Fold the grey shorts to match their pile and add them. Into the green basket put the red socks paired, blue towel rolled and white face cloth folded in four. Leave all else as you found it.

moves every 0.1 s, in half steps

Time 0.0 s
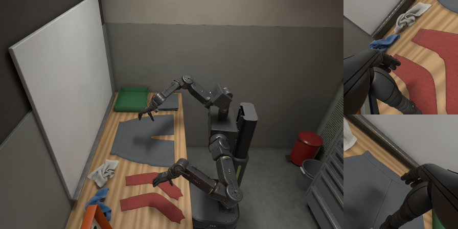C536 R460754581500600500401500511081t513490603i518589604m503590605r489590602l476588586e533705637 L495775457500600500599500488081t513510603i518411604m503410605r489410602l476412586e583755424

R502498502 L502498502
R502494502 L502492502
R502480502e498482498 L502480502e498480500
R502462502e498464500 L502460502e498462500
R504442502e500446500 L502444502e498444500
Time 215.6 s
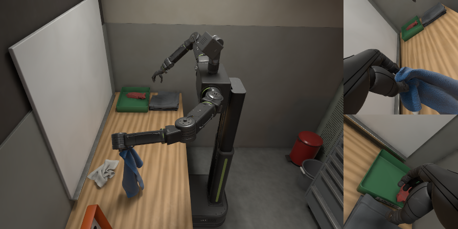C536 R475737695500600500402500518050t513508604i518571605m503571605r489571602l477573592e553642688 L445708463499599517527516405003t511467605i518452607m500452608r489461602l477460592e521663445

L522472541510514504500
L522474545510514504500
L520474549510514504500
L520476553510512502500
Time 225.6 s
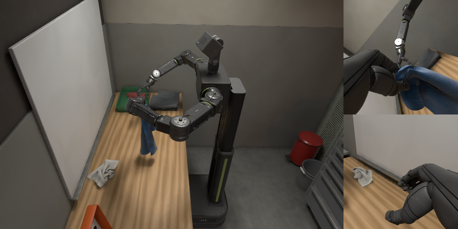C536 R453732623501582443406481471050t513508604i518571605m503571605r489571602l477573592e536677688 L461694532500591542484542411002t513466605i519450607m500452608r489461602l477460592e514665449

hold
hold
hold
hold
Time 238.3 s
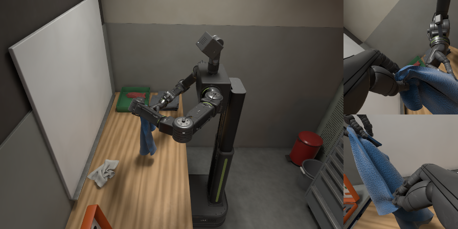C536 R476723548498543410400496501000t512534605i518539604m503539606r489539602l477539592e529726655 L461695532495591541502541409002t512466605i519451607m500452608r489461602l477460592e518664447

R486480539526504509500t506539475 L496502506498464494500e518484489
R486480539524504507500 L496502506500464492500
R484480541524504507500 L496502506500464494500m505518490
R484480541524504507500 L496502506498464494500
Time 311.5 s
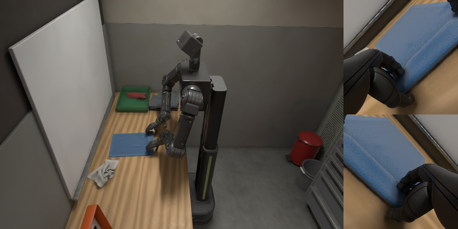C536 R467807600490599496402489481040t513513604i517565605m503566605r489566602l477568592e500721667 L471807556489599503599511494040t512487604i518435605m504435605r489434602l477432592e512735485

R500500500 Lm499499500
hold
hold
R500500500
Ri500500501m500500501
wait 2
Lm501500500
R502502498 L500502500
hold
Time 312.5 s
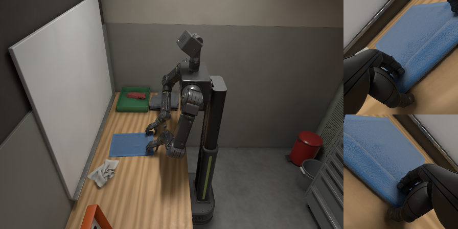C536 R466807600490599496402489481040t513513604i517565606m503565606r489566602l477568592e500721667 L471807556489599503599511494040t512487604i518434605m504434605r489434602l477432592e512735485

Ri500501499 L500504500
hold
R500500500m499501499
Ri501501500 L502502498
hold
Rm500501500
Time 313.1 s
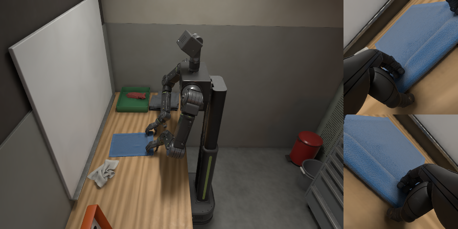C536 R466807600490599496402489481040t513513604i518566605m503566605r489566602l477568592e500721666 L471807556489599503599511494040t512487604i518434605m504434605r489434602l477432592e512736485

Lm499500500
Ri500500501
Rm500501501
Lm500500501
hold
Rt500503500i500496500m500498500r500497500l500499500 Lt500497500i500503500m500503500r500503500l500501500
R500502498t500505500i500494500m500495500r500495500l500497500 L498502500t500495500i500505500m500506500r500505500l500504500
R496502498i500494500l500497500 L496502500i500505500r500505500
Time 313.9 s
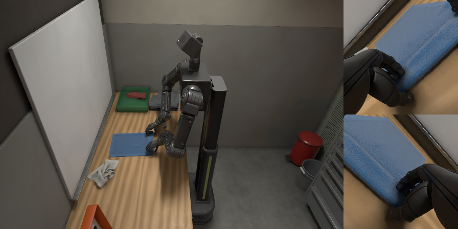C536 R466807600490599496402489481034t513516604i518562606m503563605r489563602l477566592e500721666 L471808556489599503599511494034t512484604i518437605m503437605r489437602l477435592e512736485

R496500498t500504500i500493500m500495500r500495500l500497500 L494500500t500496500i500505500m500505500r500505500l500503500
R494500500t500504500i500493499m500495500r500495500l500497500 L496500498t500497500i500505500m500506500r500505500l500504500
R496500500t500504500i500492499m500495500r500495500l500497500 L496502498t500497500i500505500r500505500l500504500
R494500500t500504500i500493499m500495500r500495500l500496500 L496502498t500497500i500505500m500506500r500505500l500504500
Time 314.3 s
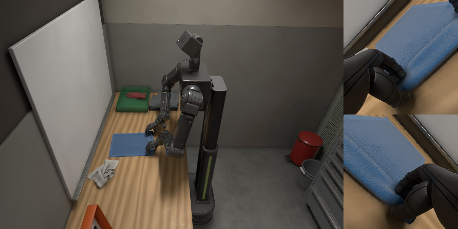C536 R465807600490599496402489481023t513520604i518555605m503557605r489557602l476562592e499721666 L470807556489599503599511494025t513480604i518443605m503443606r489443602l477439592e512735485

R494500500t500504500m500495500r500495500l500496500 L494502498t500496500i500506500m500506500r500506500l500504500
R494502498t500504500i499495500m500495500r500495500l500496500 L494502498t500496500i500506500m500506500r500506500l500505500
R494502498t500505500i499495500m500495500r500495500l500495500 L496504498t500496500i500506500m500506500r500506500l500505500
R494500500t500505500i500495500m500495500r500495500l500494500 L496504498t500496500i500506500m500506500r500506500l500506500
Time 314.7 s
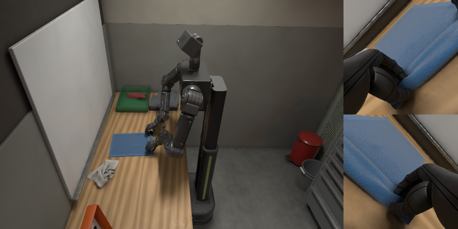C536 R464807600490599496402489481015t513523605i518550606m503552605r489552602l476557592e499721666 L468807556489599503599511494017t513477605i518449606m503448606r489450603l477445592e511735485

R494500500t500506500i500494500m500495500r500495500l501494500 L496504498t500495500i500507500m500506500r500506500l500506500
R494502500t499507500i500494500m500495500r500495500l501494500 L494502498t499494499i500507499m500507499r500506499l500506500
R494502500t499508499i500493499m500495500r500495500l500494500 L494504498t499493500i500508499m500507499r500507499l500506500
R494502500t500504499i500493499m500494500r500494500l500494499 L494504496t499493499i500508498m500507499r500506499l501506500
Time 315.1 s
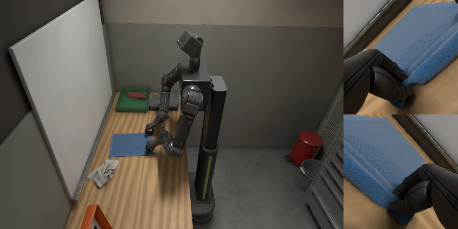C536 R462807600490599496402489481009t513524606i518545606m503547606r489546602l477549592e498720666 L467807556489599503599511494009t514476606i518455606m503454606r489457602l476453592e511735486

Ri500493498m500494499r500494500l500494499 Lt499498499i500508498m500506499r500506500l501506500
R498502500m500493499r500494500l500494500 L500504496i499503499m500506499l500506499
Rm500493499r500495499 Lt499493498m500501499l500505499
Rt499508498i499500500m500497499l500495500 Lt500477493i499509496m500504497
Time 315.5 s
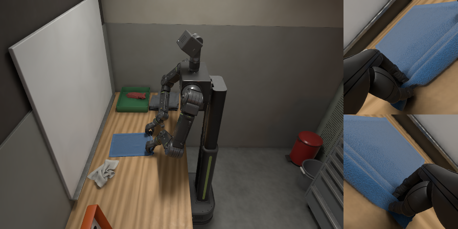C536 R462807600490599496402489481006t513523606i518541605m503542606r489539602l476542592e498720666 L467807556489599503599511494008t514478605i517458605m503457605r489461603l477460591e510735486

R502500500t501523493i499493497m501496497 Lt502463484i498516492m501508495
Rt503537484i498485493m501492495 L502502496t505456476i498521488m501511494
Rt505543475i497479488m501489493 L502502498
hold
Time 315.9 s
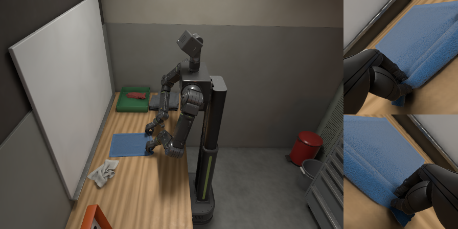C536 R462807600490599496402489481000t514530605i518541605m504542605r489539602l477539592e498720666 L467807556489599503599511494002t515472605i518456606m505458605r489461603l477460591e510735485

Ri497478488m501488494 Li497524487m500511494
R502502500t505539476
Lt504460476
Rt505540475i497478487m500487493 Lm502511494
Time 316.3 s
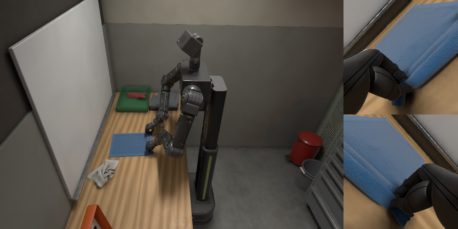C536 R462807600490599496402489481000t514530605i518541605m505542606r489538602l477539592e498720666 L467807556489599503599511494002t515472604i518456606m502459604r489461603l477460591e510735486

R506502500500500498500 L504502498500498498500i497525487
R514500503500500494500 L510500498498498492500
R522498503500500488500 L516498497499498486500t504460476m502512494
R526496503501500480500 L520494497499500480500i497526486
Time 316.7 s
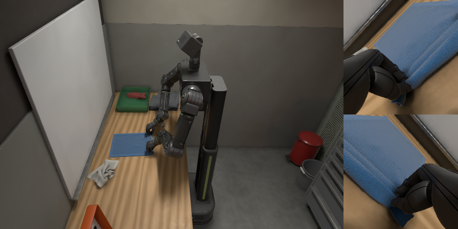C536 R464806600494600496402493481000t513530604i518541605m503541605r489538602l477539592e498720666 L468807556494600503600506495000t515470604i518456606m503459605r489461603l477460591e510735485

R522492501501500476500 L516490497501500476500
R512488502501500472500 L508486498501500472500t504460476m502512493
R504484500501500470500 L500484498503500470500
R496482500501500468500 L496484498501500470500
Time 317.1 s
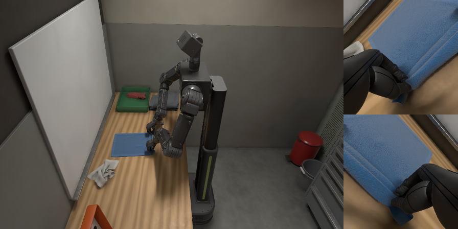C536 R466805600510599497402509481000t513530604i518541605m502540605r489538602l477539592e495717668 L470805556510599504599490495000t515470605i518455606m503459605r489461602l477460591e508733484

R494482498501500468500 L492484498501500470500
R494484500503500468500i497477487e458468494 L492484498501500468500
R492486500503500470500 L490484498503500468500
R490488500503500470500 L488486498503500468500
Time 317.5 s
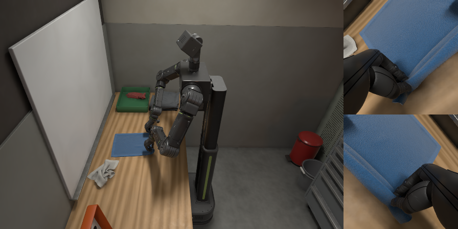C536 R465802600528596498405527482000t514531604i518541605m503540605r489538602l477539592e489712667 L469802556528596505596473494000t515470605i518456606m503459605r489461602l477460591e503731483

R486488499501500468500 L484490497503500470500e462482504
R482490499501500468500 L482492497501500470500
R478492499501500468500 L478494497501500470500
R476494499503500470500 L478494497501500468500
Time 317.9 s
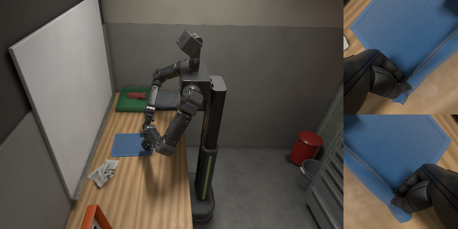C536 R463801600545589499412544482000t514531604i518541605m503540605r489538602l477539592e483708664 L466801556544590506590456494000t515470605i518456606m503459605r489461602l477460591e497728484

R476498499503500470500 L476498497501500468500
R476502497501500470500t505539476 L474502497501500468500
R474506499501500468500 L472506497503500470500
R474508499501500468500 L472510497503498470500
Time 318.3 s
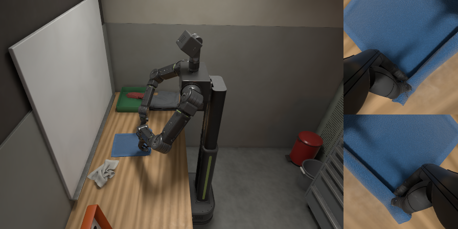C536 R459801600560580500421559483000t514531604i518542605m503540605r489538602l477539592e477706659 L462801555560580507580440493000t515470605i518456606m503460605r489461602l477460591e492727488

R474512499503500470500 L472512497501498472500
R476516497503500474500 L474516497501500474500
R480518497501500478500e484514453 L478518497501500478500
R486516497501500484500 L484518497501500482500
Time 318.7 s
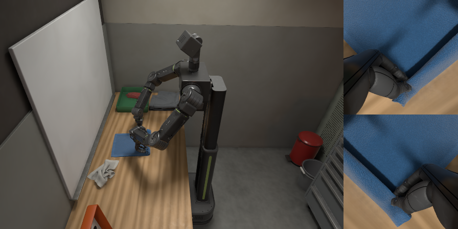C536 R455803599572569501432571483000t514531604i518542605m503540605r489538602l477539592e474708651 L458803555571570508570429493000t515470605i518456606m503460605r489461602l477460591e488726494

R492512500500500490500 L492514498500500488500
hold
R500502500500500498500 L500502498
hold
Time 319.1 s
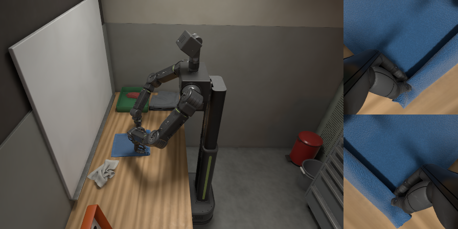C536 R454805599574567501434573484000t514531604i518542605m503540605r489538602l477539592e473709648 L457805555574567508567426493000t515470605i518456606m503460605r489461602l477460591e487727498

hold
hold
R498500500 L496500500
R492500500 L490500500
R488500500 L486500499
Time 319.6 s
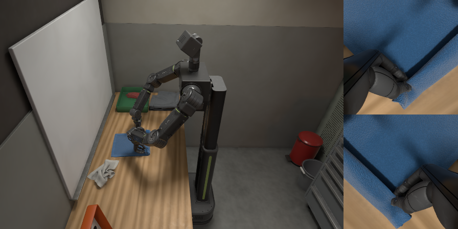C536 R453805599574567501434573484000t514531604i518542605m503540605r489538602l477539592e473709648 L456805555574567508567426493000t515470605i518456606m503460605r489461602l477460591e486726498

R488500500 L486500497
R492500500 L490500498
R496498500500498500500
hold
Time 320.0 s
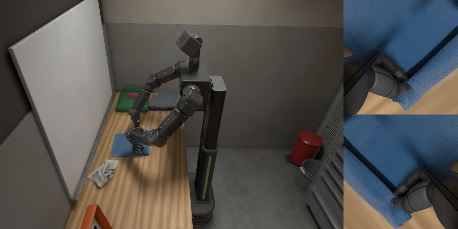C536 R452805599574567501434574483000t514531604i518542605m503540605r489538602l477539592e473710646 L454805555574567508567426493000t515470605i518456606m503460605r489461602l477460591e485726500

R502498500
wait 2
Rt504536479i497479488m502491494r500501501l500502500 Lt503463479i497524488m501509495r500499500l500499501
Rt501521490i499491495m501499497r500507501l499507501 Lt500478491i499510496m500501498r500494500l499494501
Rt499502499i500505500m500509500r499512501l499511501 Lt498497498i499497499m500491500r500486501l499488501
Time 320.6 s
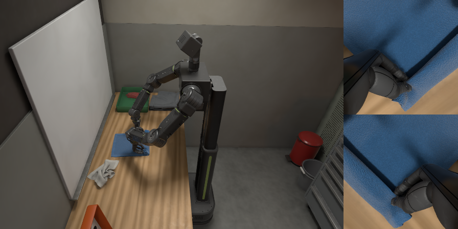C536 R452805599574567502434574483000t514532604i519544606m503542605r489542603l476544592e473710646 L454805555574567508567426493000t516469605i518454607m503458605r489458602l476457592e485726500

Rt499494500i499512501m500512500r500512500l500511500 Lt497504500i499490500m500488500r499485501l499488500
Rt498492500i498509499m501511500r501509500 Lt497506500i499490499m501489500r500492500l501491500
Rt499492501i498506499l500505499 Lt497505500i500495498m501492500l501495499
Rt500497500i500501499m501502500l501503500 Lt499502500i500499499m500498500r501500499
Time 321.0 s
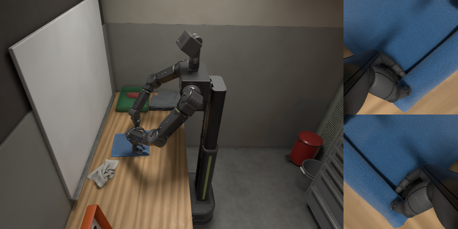C536 R452805599574567502434574483016t512525604i517554605m503554605r490553603l476553592e473710646 L454805555574567508567426493017t512475604i517445605m504446605r489447603l477446592e485726500

Rm500499501 Li500502500
Rt501506499i500498499m500500501r500496500l500497500 Lt501497499i500499500m500499500r500501500l500501500
Rt501512497i500495499m500499499 Lt501489497i500503499m500501500r500503500l500503500
Rt502518494i500492498m500497498l500497500 Lt502483495i500506498m500503499
Rt501515494i500493498 Lt502480492i500509497m500505498
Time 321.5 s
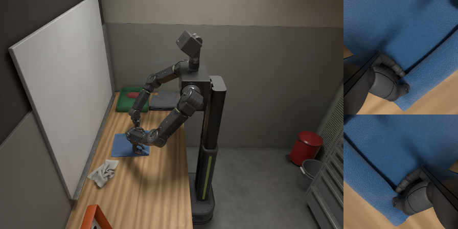C536 R452805599574567502434574483004t514535602i518550604m504552604r490550603l476551592e473710646 L454805555574567508567426493007t513467602i517448604m503447605r490449602l476448592e485726500

Rt501508497 Lt501486495m500504499
Rt500504499i500496499r500499500l500499500 Lt500491497i500506499m500502500l500501500
Rt500501500i500498500m500500501 Lt500495498i500504499r500501500
Rt500499501i500499500m500501501 Lt500497499i500504499r500502500l500502500
Rt500498501r500499500l500499500 Lt499499500i500502500m500501500
Rt500498501 Lt499501500i500501500
Rt500498501i499500500r500499499l500499500 Lt499502501
Rt499497501 Lr500501500
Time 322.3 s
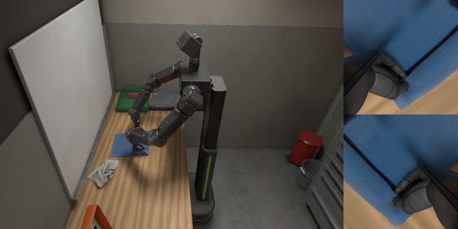C536 R452805599574567502434574483006t513532603i517550605m503552605r490547602l477549592e473710646 L454805555574567508567426493006t513467603i518448605m503449605r490452602l476450591e485726500

R496494498r500499500 L496494500t499501501i499500500m500499500
R488490498 L488490500502502502500t499501500l500501500
R478484497i501500500 L480484499m500500501
R474482497502502502500t500499500 L476484499m500501500
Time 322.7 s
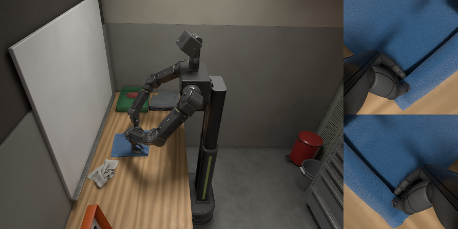C536 R449803599574567502434573483008t513531604i517551605m503552605r490547602l477549592e472709645 L452803555574567508568427492009t513469604i517448605m503448606r490453602l476451591e485726500

R480484497 L480486499i501500500
Rt500495501i500502501m500501501r500506500l500506500
R498496500500500500500
Lt500500501
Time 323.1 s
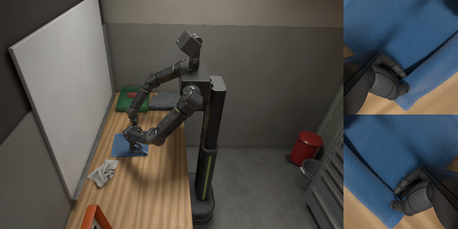C536 R447802599574567501434573484013t512527605i518552606m503553606r490552602l477554592e471708645 L449802555574567508568427492009t513469604i518448605m503448605r490453602l476451591e483725501

Rt500499500 L502498498
hold
Lr500501500
Rm500499500 Lm500501500l501501500
R502490500500500504500t500495500i500505500m500505500r500505500l500505500 L500490500500500504500t500502499i500499500m500499500r500498500l500498501
R500478500500500512500t500489500i500511500m500511500r500509500l500510500 L500476500500500512500t500510500i500492501m500492501r500491501l499490501
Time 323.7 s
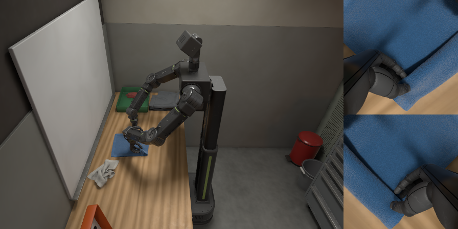C536 R447802599574567501434573484016t512525605i518554606m503553606r490554602l477556592e471708645 L449802555573568508568427492010t513470605i518447605m503448605r490453602l477451592e483725501

R498464500499500522500t500485500i500515500m500514500r500514500l500511500 L500464500499500522500t500517500i500486500m500486500r500481500l500484501
R500458500497500532500m500511500l501509500 L502456498497500530500t500517500i500487500m500486500r500485500l500486500e506486448
R506460500497500538500r500507500l500507500 L506460498497498536500r500491499l500489499
R512468500496500540500e510468550 L512466500496498540500r500494500l501493499
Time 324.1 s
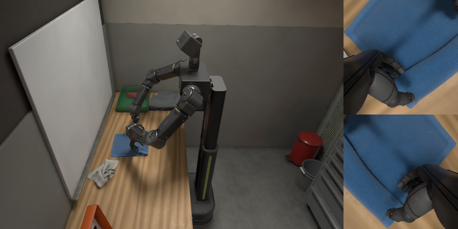C536 R446796599562578501423561483044t512511605i518568606m503568606r490567602l477569592e472703653 L449796555562578507578438493042t513487605i518433605m503433606r489436602l476434592e485723493

R520476501496500540500 L520478501498500540500r500496500
R528482501496500540500 L528482503498500540500t500501500
R534488501496500540500 L534488501498500540500
R536492501496500540500 L534490501498500542500
